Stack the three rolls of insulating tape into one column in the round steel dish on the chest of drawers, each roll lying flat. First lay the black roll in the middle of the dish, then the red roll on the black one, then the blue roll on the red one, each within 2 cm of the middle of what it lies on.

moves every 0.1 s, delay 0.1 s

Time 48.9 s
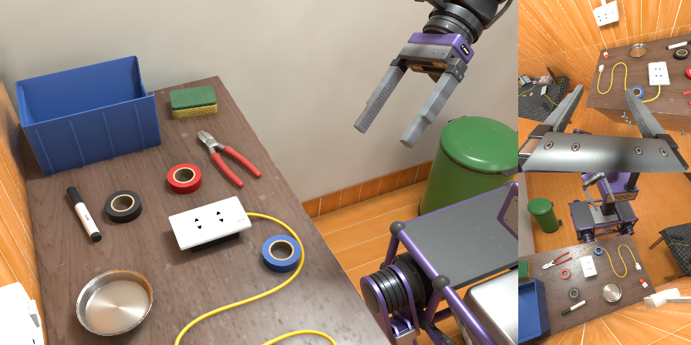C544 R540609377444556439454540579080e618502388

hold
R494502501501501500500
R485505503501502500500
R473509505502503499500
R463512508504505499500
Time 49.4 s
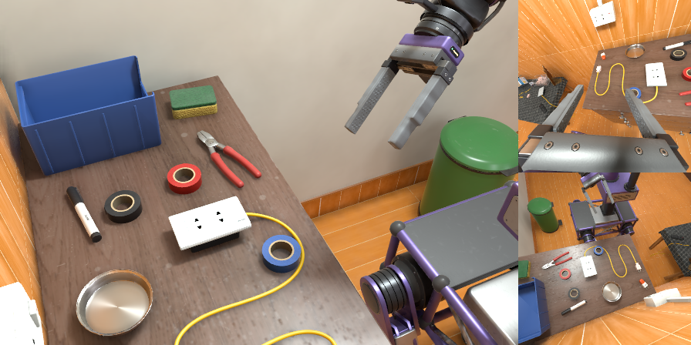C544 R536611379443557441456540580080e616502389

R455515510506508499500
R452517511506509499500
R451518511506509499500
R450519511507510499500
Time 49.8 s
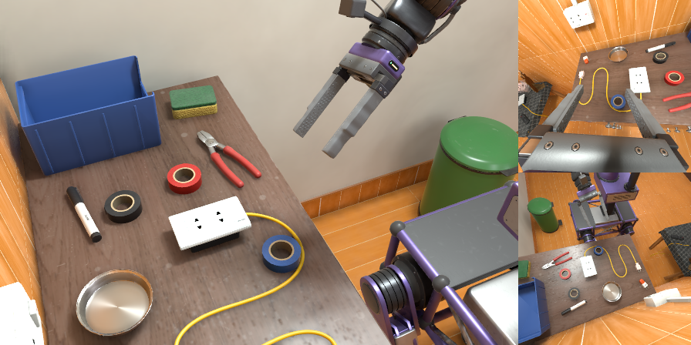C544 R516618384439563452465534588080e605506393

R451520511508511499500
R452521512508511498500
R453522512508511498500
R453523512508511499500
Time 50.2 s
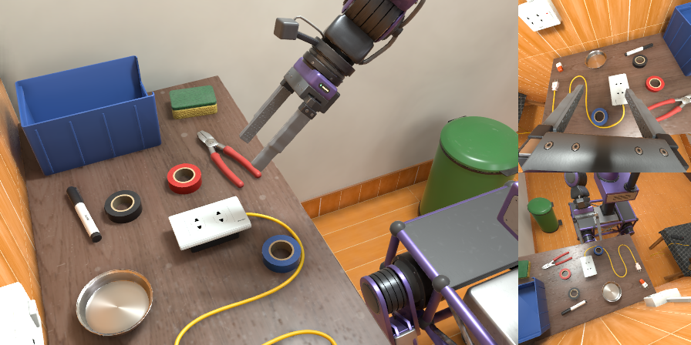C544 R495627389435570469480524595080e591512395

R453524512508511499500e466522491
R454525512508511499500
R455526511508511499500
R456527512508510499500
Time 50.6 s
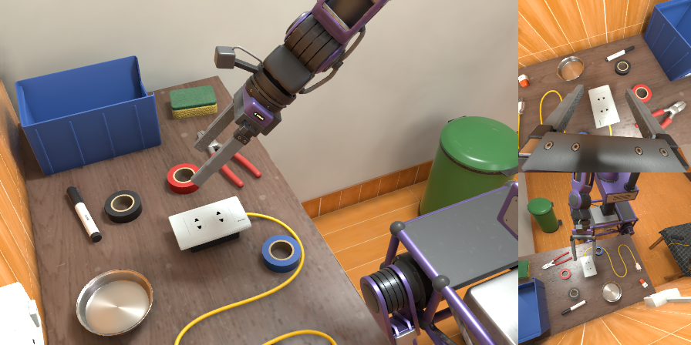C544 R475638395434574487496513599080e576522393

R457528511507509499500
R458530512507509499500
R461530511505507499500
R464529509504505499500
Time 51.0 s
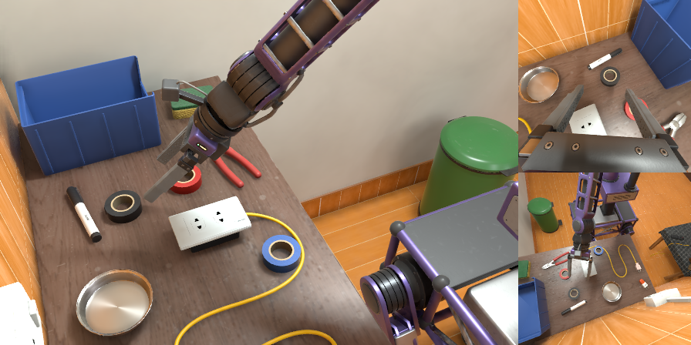C544 R457651399435576503509503600080e561537389

R471524509503504500500
R480517504
R489509503
hold
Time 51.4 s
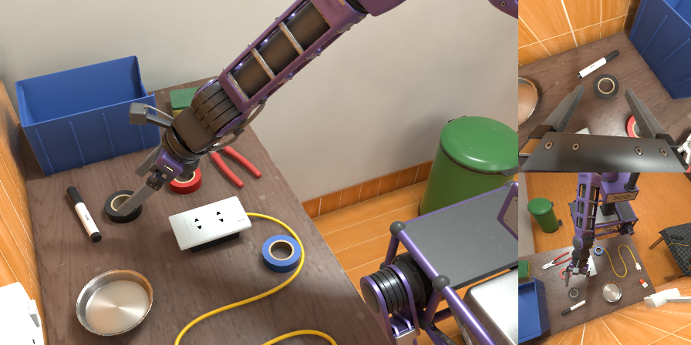C544 R446661402436576509513500599080e553552393

R499500500
hold
hold
R497505500
R493513502
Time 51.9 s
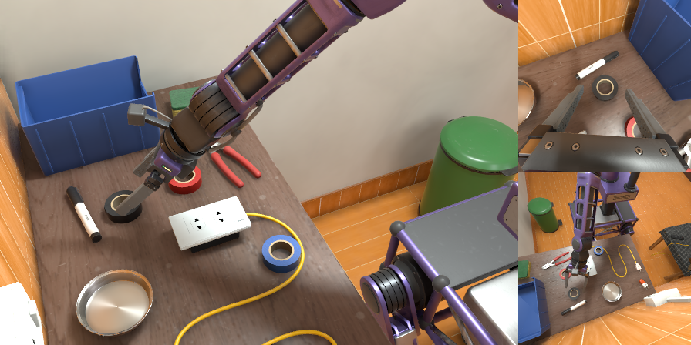C544 R445661403436576509513500599080e552555393

R490519503
R489521503
R490518502
R493513502
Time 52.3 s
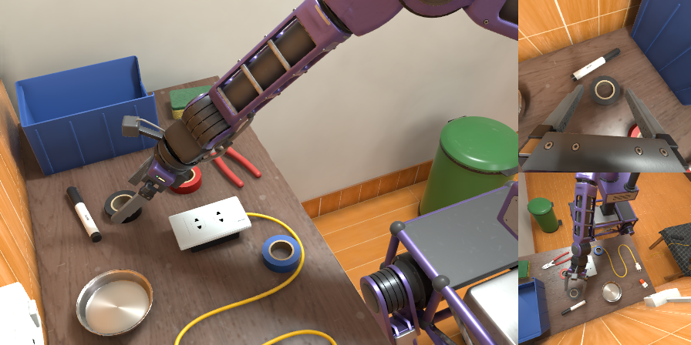C544 R442668403436576509513500599080e550562396

R496507501
hold
hold
R500499499500500500460
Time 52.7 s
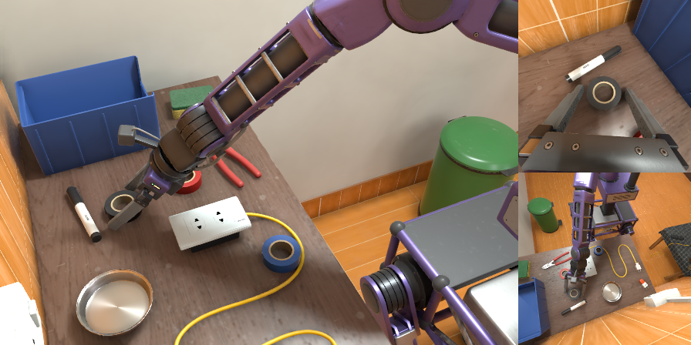C544 R440672404436576509513500599080e549567397

R500500499500500500460
R500500500500500500460
R500500500500500500460
R500500500500500500490
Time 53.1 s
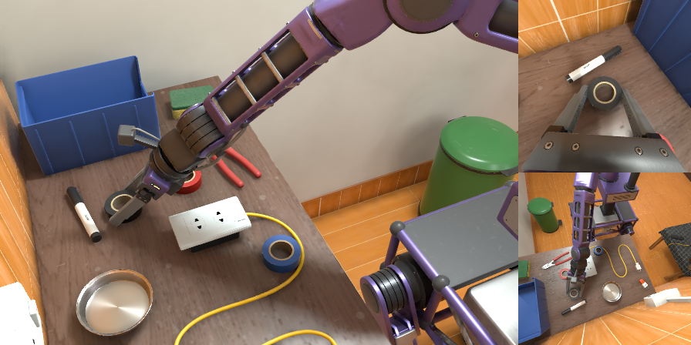C544 R440672404436576509513500599061e549567397

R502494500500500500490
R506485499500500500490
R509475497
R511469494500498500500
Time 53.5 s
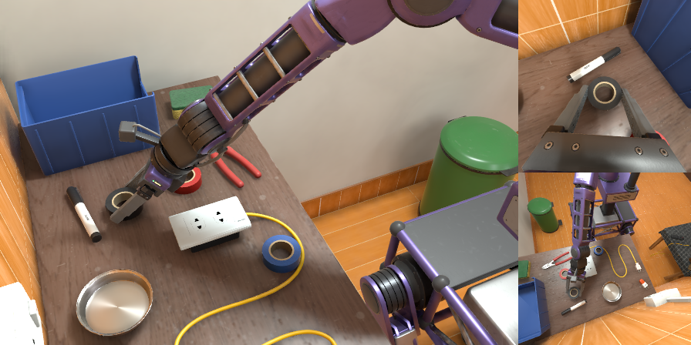C544 R441669404436576509513500599061e549563397

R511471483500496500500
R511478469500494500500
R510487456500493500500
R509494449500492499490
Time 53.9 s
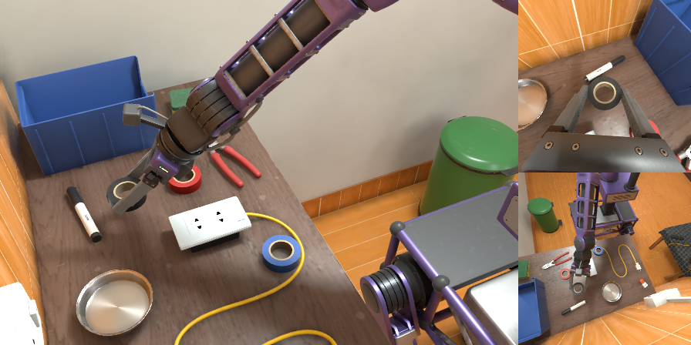C544 R445657396435576505508500600059e554551393

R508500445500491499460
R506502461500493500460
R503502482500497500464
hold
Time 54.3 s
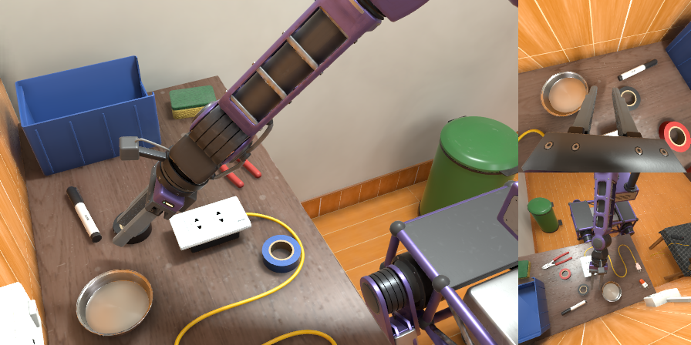C544 R448656375435576497496500600021e554548382

hold
R502503509500503500540
R504507519500506500540
R505511527500507500540
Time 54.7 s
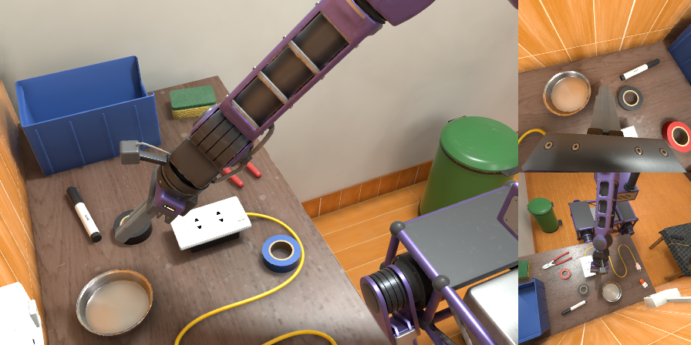C544 R449657377435576499499500600010e554548378

R505515532500507500540
R504515526500505500540
R503511517500502500534
R502506509
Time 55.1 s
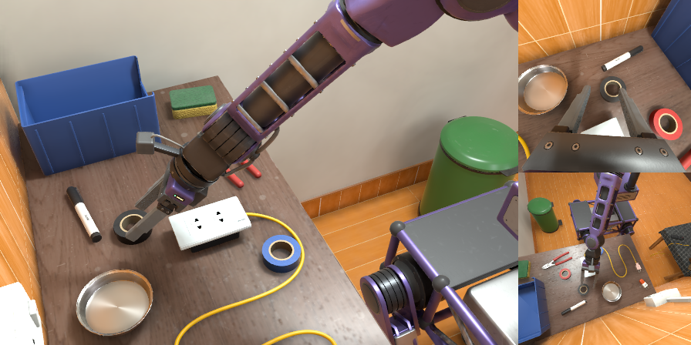C544 R451662388435576504507500600060e553550374

hold
hold
hold
R496506504
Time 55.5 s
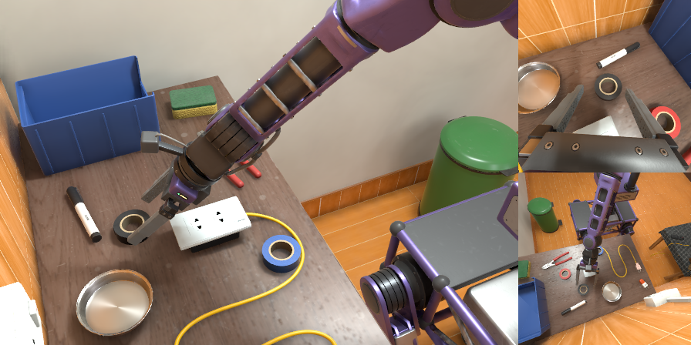C544 R452664390435576505507500600080e552551374

R492511508500501500500
R490515508
R491515504
R493513503
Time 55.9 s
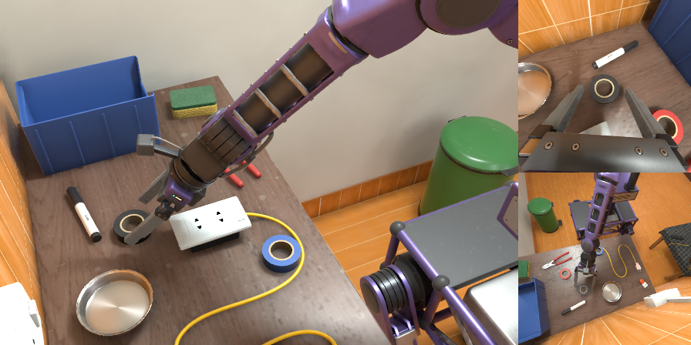C544 R449668392435576505508500600080e550556377

R495509501
R497505499
hold
hold
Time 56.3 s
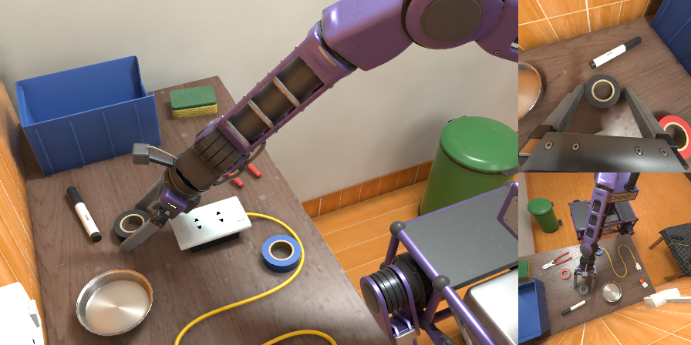C544 R447672393435576505508500600080e549560379

hold
R500500501500500500460
R500500501500500500460
R500500500500500500460
R500500500500500500460
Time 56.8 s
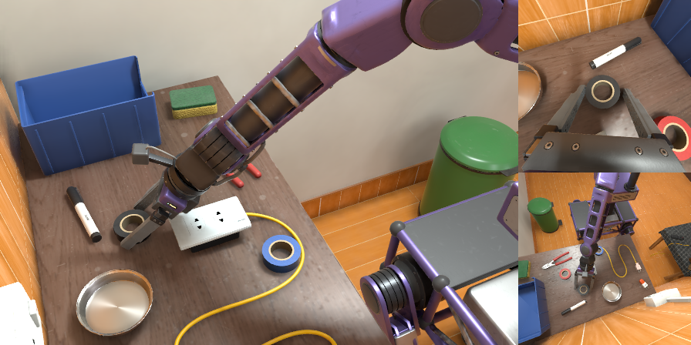C544 R447672393435576505508500600064e548560379

R500500500500500500490
R500500500500500500490
R502495500500500500490
R505485500
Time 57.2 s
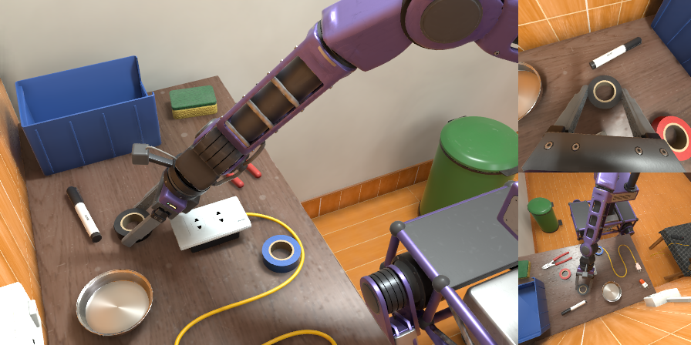C544 R447672393435576505508500600060e548560379

R508475497
R511469494500498500500
R511470485500496500500
R508477471500494500500
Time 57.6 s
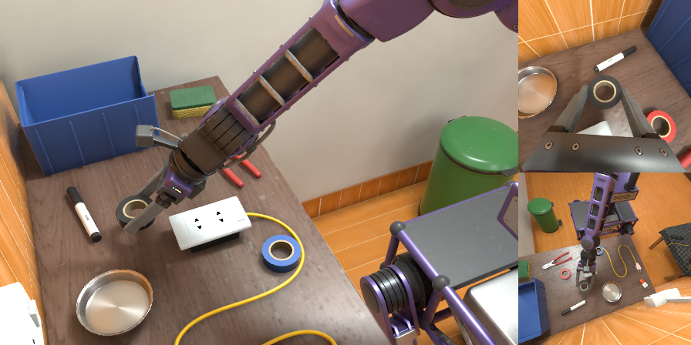C544 R451659390435576503505500600060e554548379

R505487457500493500500
R503496449500492500500
R502503446500491500500
R503508448500492500500
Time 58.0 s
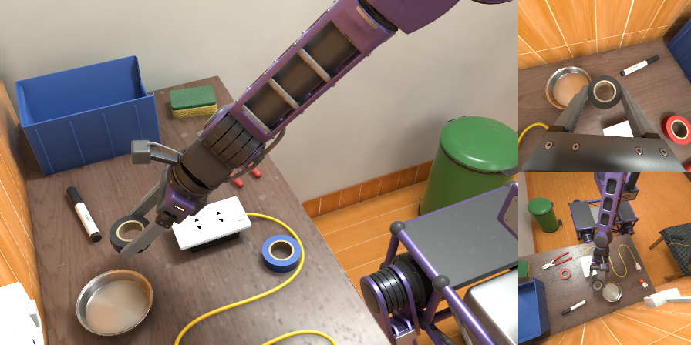C544 R452656369435576496493500600060e556546371

R504509457500494500500
R504507470
R503504484
R502502494
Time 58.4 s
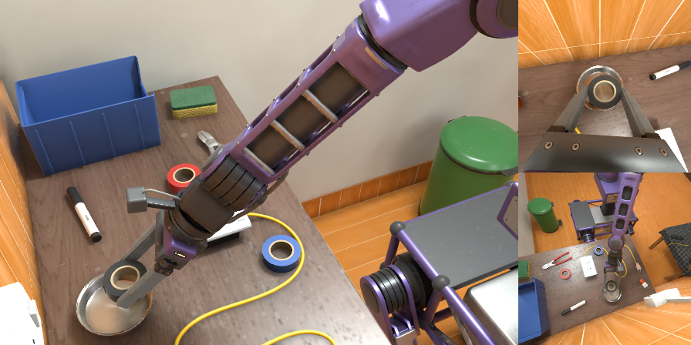C544 R453659356435576492488500599060e556548362

R500501499
hold
hold
R494504499
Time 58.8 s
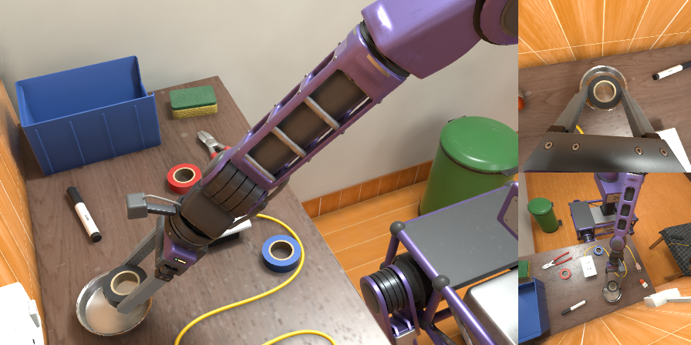C544 R453659355435576492488500599060e556548360

R488509497500499500500
R488514497
R491516497
R494513497
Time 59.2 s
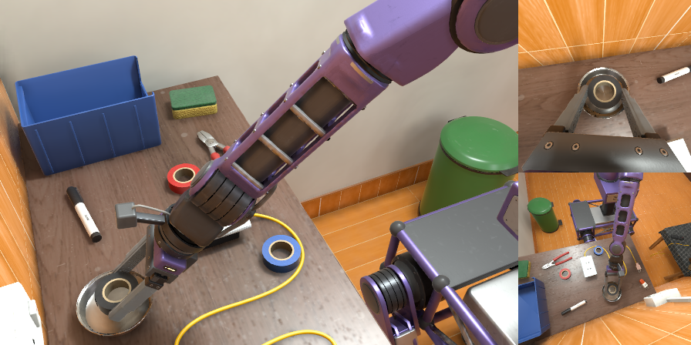C544 R449664354436576492487500599060e553553364

R497509499
R499506500
R500506500500500500510
R500503500500500500505
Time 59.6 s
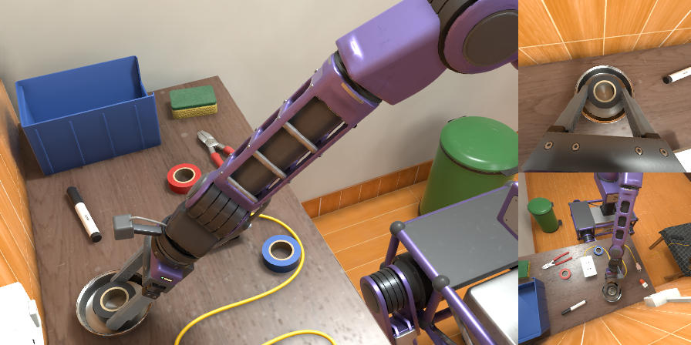C544 R447668353436576491487500599060e551557363

hold
hold
hold
hold
R503493500
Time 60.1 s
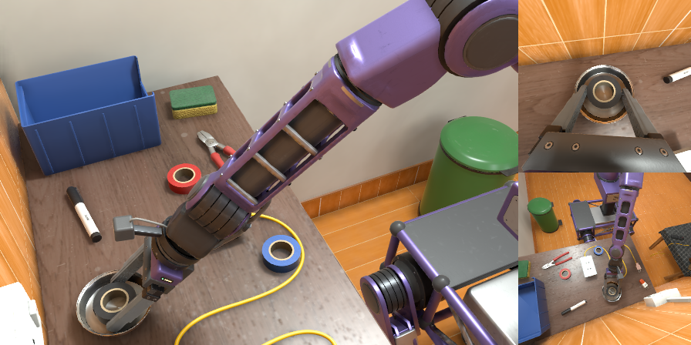C544 R447669353435576492487500599065e551558362

R505484501500500500515
R506477502
R507477505
R509480516500502499500
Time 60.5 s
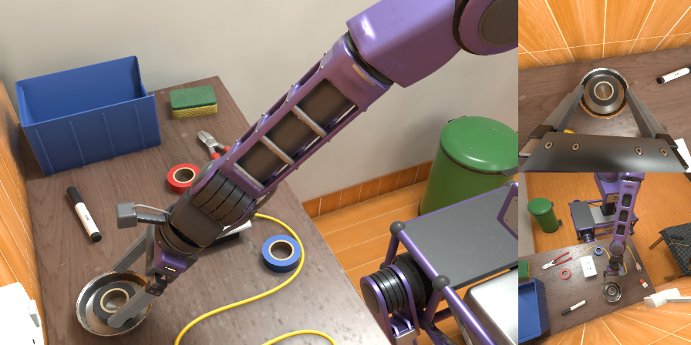C544 R450661354435576492487500599080e553552363

R511485529500505499500
R512491542500507499500
R513494549500508499500
R513498555500509499500
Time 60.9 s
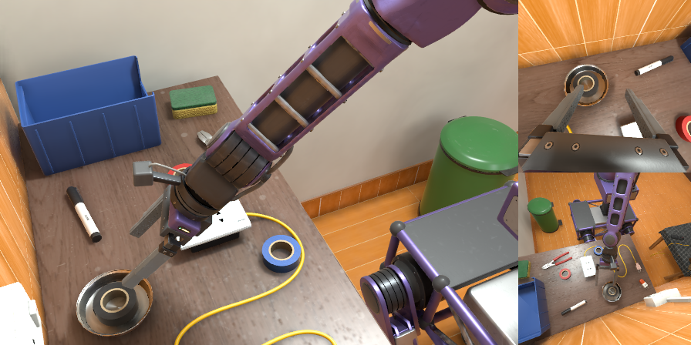C544 R455655368436577497495500600080e557544367

R513500554500510499500
R512501554500511499500
R512503554500511499500
R512507554500510500500
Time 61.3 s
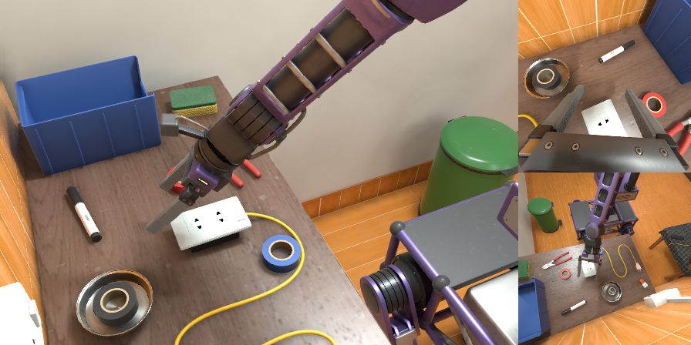C544 R461655392437577507510500599080e558541370

R513510553500509500500
R512513548500508499500
R511515544500507499500
R509514532
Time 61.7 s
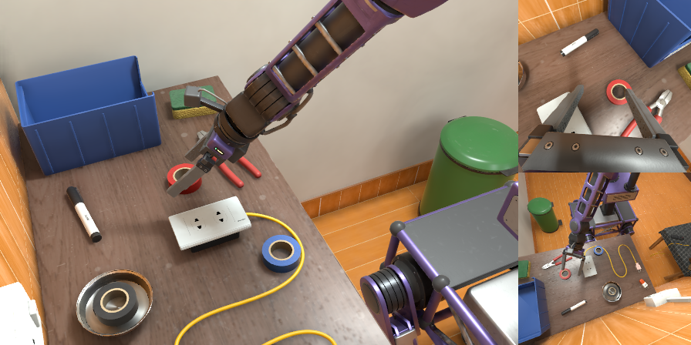C544 R467660414439578515524500597080e557543375

R506511520
R503506509
hold
hold
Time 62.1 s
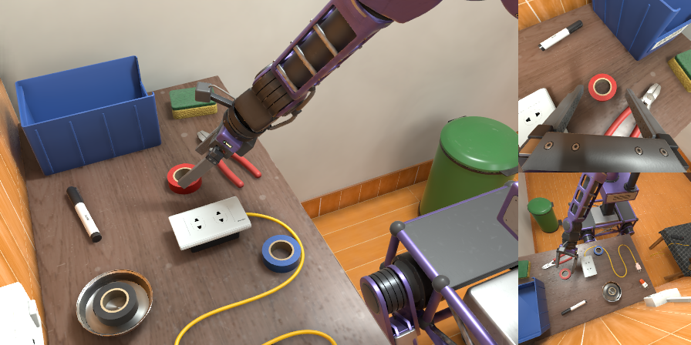C544 R470664421439578516525500597080e555547378

R500500500
R499501500
R496506500
R493511499
R492514499
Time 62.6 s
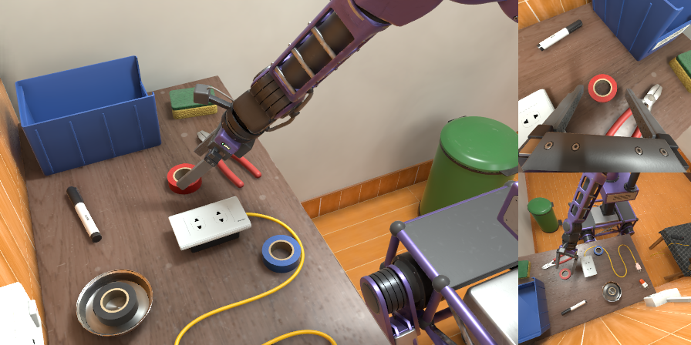C544 R469665421439578516525500597080e554548378

R492513500
R494511501
R495507501
R497504500
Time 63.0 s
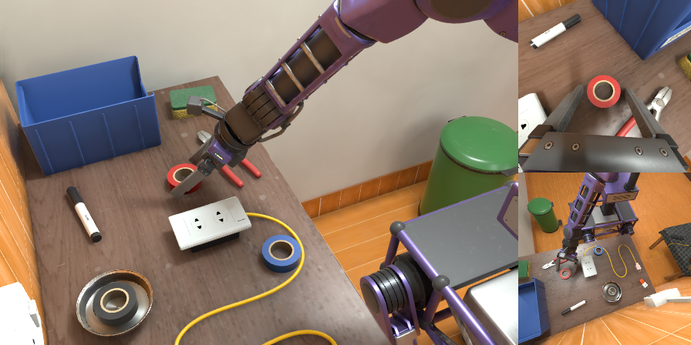C544 R466671422439578516525500597080e551553379

hold
hold
hold
R500500500500500500460
R500500500500500500460
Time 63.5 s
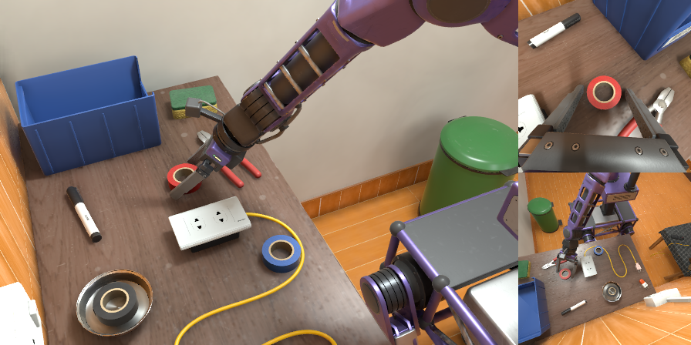C544 R465671422439578516525500597080e551554379

R500500500500500500460
R500500500500500500460
R501498500500500500490
R503491499500500500490
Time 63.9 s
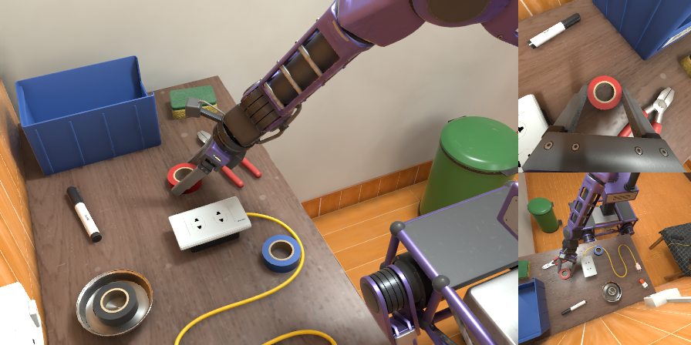C544 R465671422439578516525500597061e551554379

R505482498500500500490
R507475497500499500500
R508472494500498500500
R504474482500496500500
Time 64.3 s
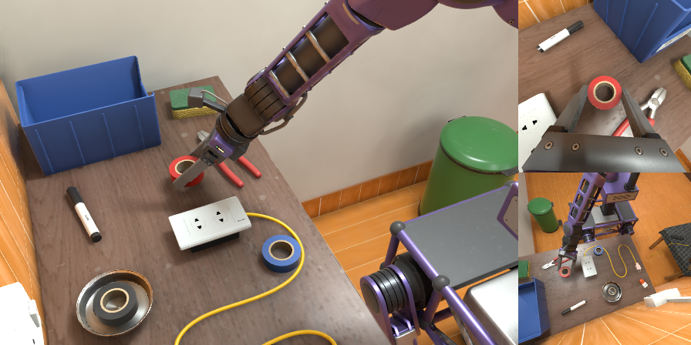C544 R467665421439578515525500597061e554548380

R499479469500494500500
R494486458500493500500
R490492452500492500500
R488496449500491500500
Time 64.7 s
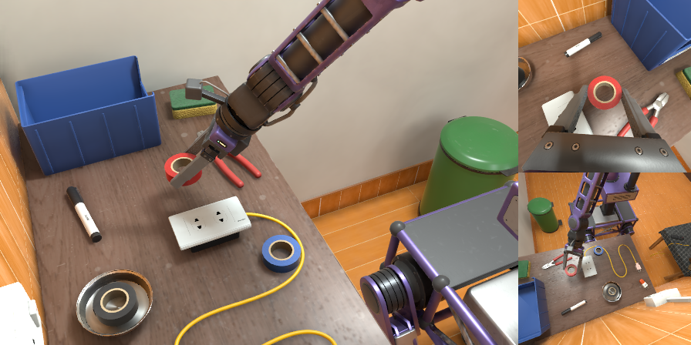C544 R467655408438578510517500599061e559539377

R487498449500491500500
R487500448500491500500
R488501448500490500500
R489501449500491500500
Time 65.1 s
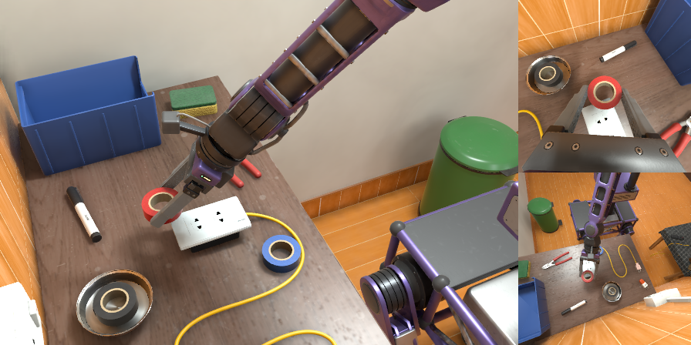C544 R461654386437578502503500600061e559540373

R489502450500492500500
R490503452500492500500
R492503457499494500500
R494502468499496500500
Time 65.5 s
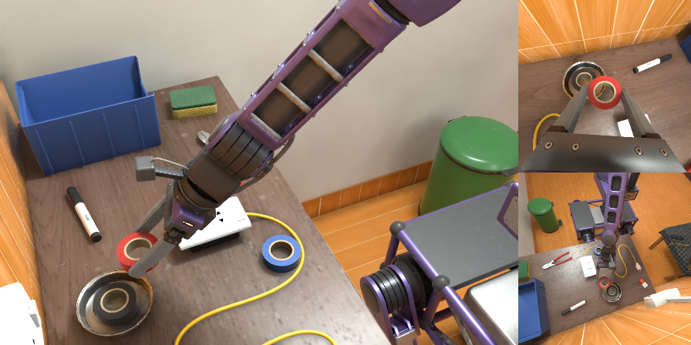C544 R455655364438578494490499600061e557543375

R497502479
R499501490
R500500496
hold
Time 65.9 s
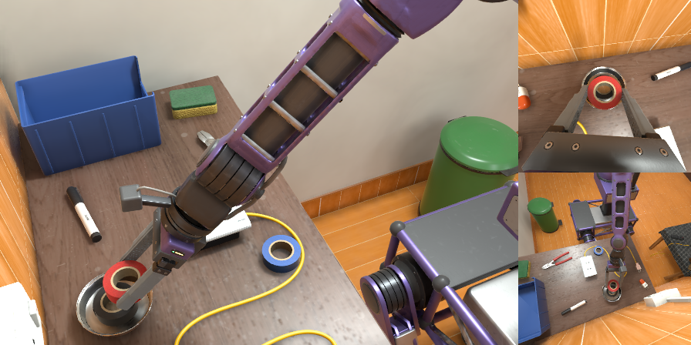C544 R453656354438578492487500599061e555546374

hold
R493503499
R487507498
R487511498
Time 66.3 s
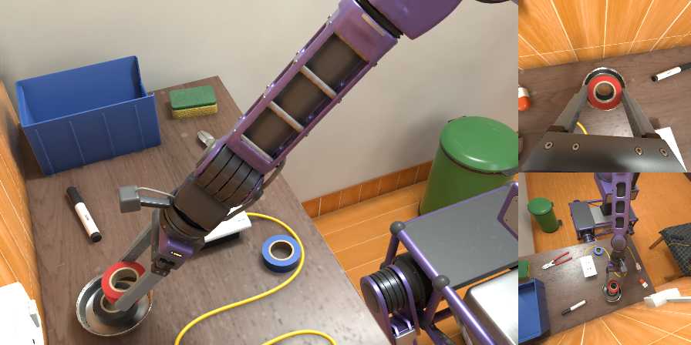C544 R452657353438578492487500599061e554547376

R490512498
R493510499
R497507499
R499505499
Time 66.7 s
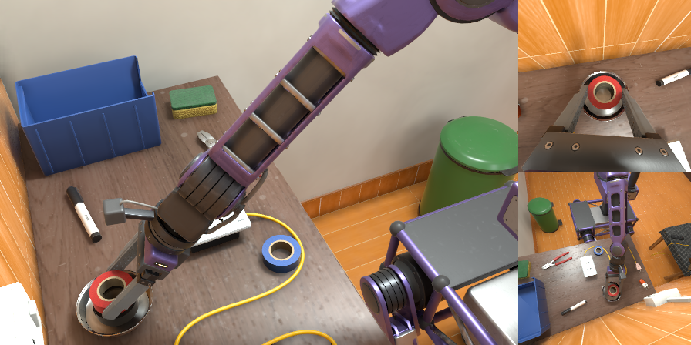C544 R447662353438578491487500599061e551555378

R499505500500500500510
hold
R500502500
hold
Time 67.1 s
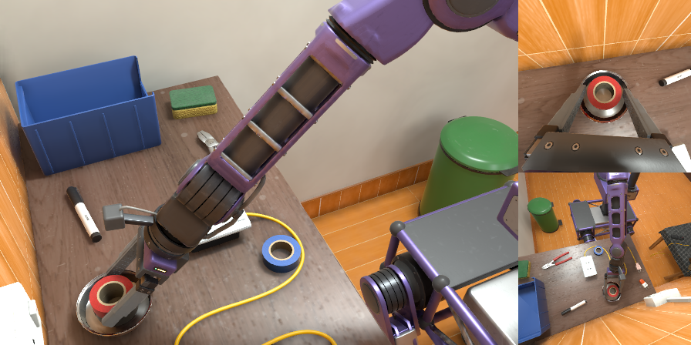C544 R447664353438578491487500599071e550556378

hold
hold
R503492500
R506484501500500500509
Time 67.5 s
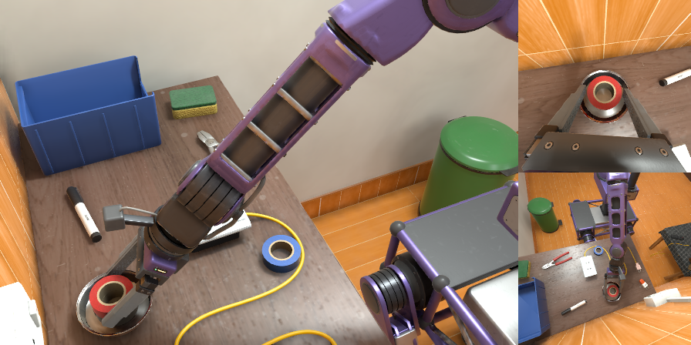C544 R447664353438578491487500599071e550556378

R508479502
R511481503
R520485506500501500500
R530491510500502499500
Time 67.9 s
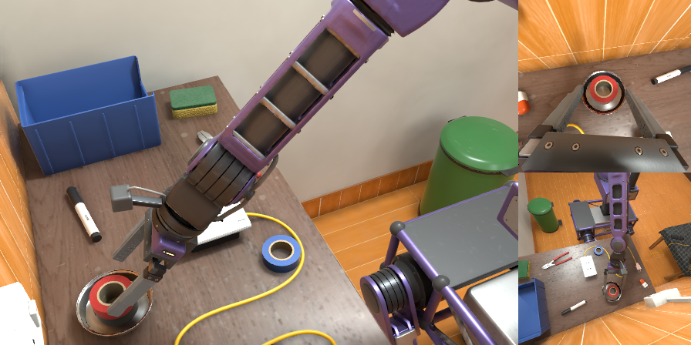C544 R452655354438578492487500599080e554548379

R534495511500503499500
R532498513500504499500
R530498512501504499500
R536501519501505499500
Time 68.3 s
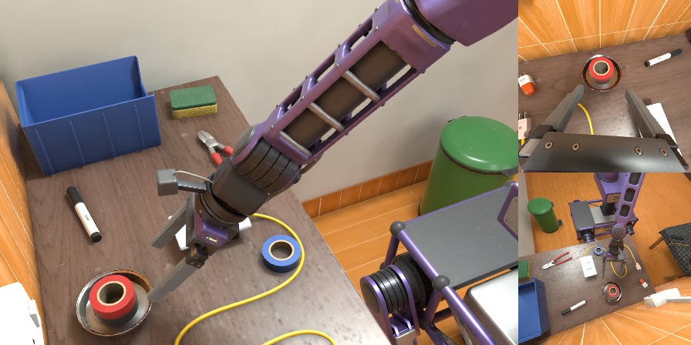C544 R466653359438579494492501600080e563538358

R543502519500506499500
R547503520500506499500
R547506521501506498500
R548509520501507498500
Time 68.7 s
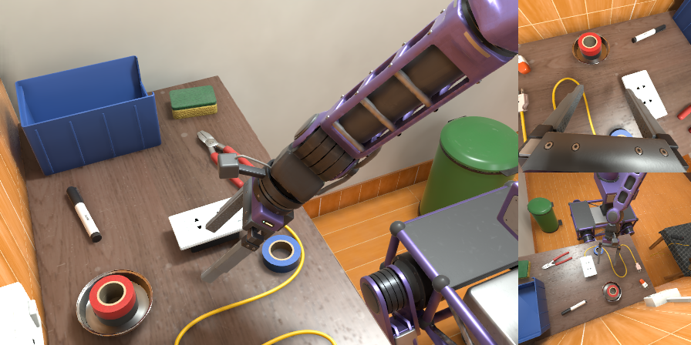C544 R485653367439579500500501600080e572533345

R547512520500506498500
R543515519500505499500e505501492
R539517517500504499500e499502498
R530515513500503499500e496503500
